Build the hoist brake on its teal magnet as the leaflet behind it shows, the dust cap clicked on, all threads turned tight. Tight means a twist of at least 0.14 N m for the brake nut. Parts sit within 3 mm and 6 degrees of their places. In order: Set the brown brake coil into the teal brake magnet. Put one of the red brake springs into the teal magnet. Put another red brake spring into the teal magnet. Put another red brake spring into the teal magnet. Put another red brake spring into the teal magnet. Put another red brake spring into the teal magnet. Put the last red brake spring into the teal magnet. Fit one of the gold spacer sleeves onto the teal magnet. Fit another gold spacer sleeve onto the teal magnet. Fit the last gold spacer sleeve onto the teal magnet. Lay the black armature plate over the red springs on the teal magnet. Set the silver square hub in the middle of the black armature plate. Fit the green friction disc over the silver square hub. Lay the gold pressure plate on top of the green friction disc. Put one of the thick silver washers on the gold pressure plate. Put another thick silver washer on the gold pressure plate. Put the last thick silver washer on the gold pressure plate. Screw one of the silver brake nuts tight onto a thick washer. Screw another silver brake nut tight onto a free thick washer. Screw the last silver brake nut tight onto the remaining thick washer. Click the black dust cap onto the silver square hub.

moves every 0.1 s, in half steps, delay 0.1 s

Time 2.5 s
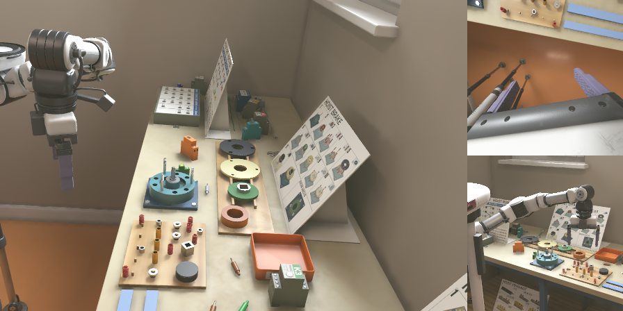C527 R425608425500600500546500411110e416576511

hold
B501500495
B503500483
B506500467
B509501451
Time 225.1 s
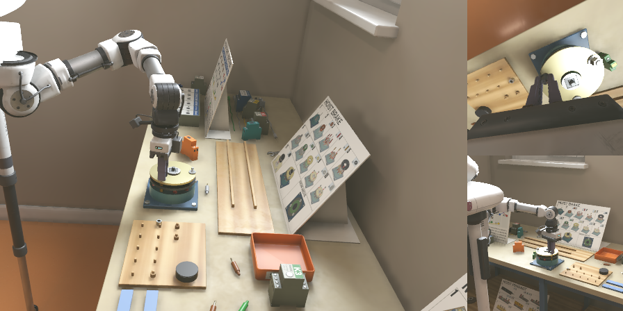C527 R463650498500600500520500598012e424584580

R500500500500590500500
R500500500500600500500
R500500500500600500500
R500500500500586500500
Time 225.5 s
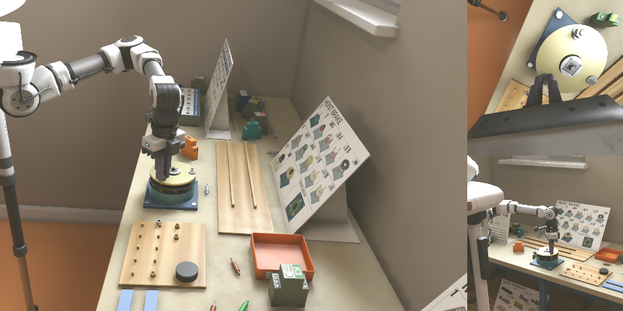C527 R463650498500600500571500571012e425588580

R500500500500566500500
R500500500500538500500
hold
hold
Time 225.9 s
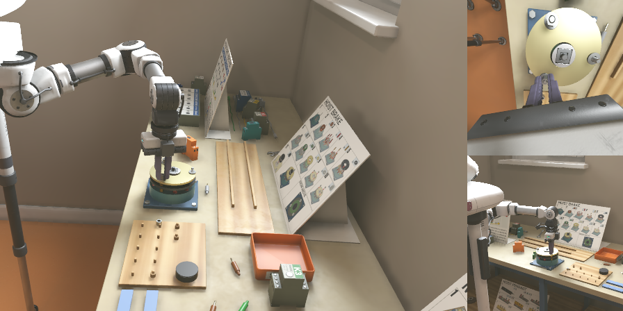C527 R463650498500600500592500538012e425591581

hold
R500500500500522500500
R500500500500544500500
R500500500500566500500
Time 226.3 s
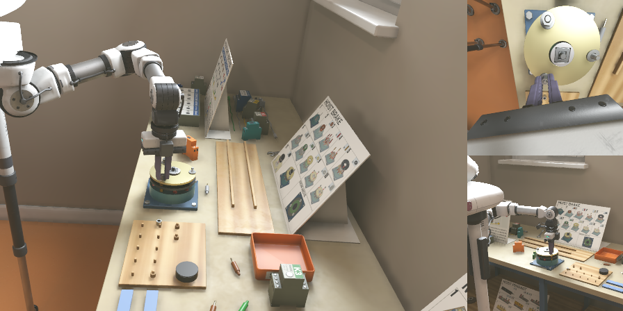C527 R463650498500600500597500524012e426592581

R500500500500578500500
R500500500500576500500
R500500500500562500500
R500500500500538500500
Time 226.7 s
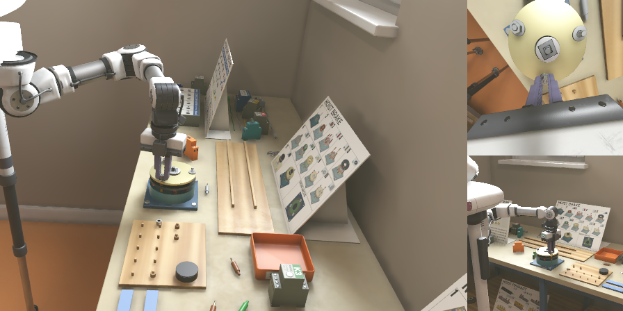C527 R463650498500600500597500476013e426595581

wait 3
R502500501500502500510
R502500501500502500508
hold
hold
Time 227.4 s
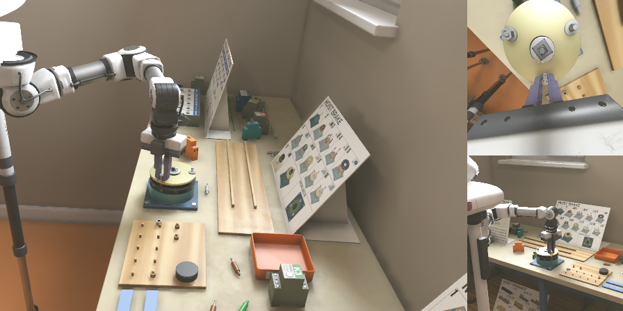C527 R463650498500600500595500470013e426595581

hold
hold
R498490499500498500500
R498472499500494500500
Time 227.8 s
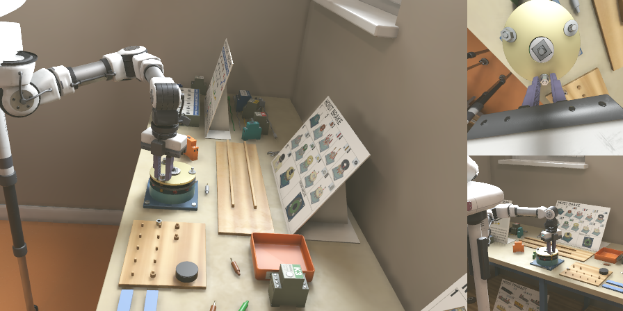C527 R463650498500600500595500469021e426595581

R501458487500486500500
R503454467500474500500
R506464444500466500500
R508482430500462500500
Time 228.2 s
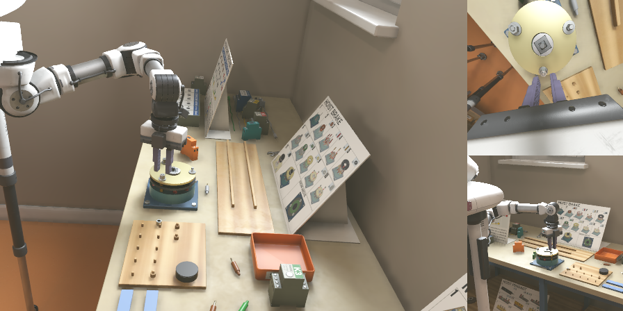C527 R463641494500600500598500483021e429589576

R508500423500460500500
R508516425500460500500
R506532433500462500500e530510445
R505550448498462499500
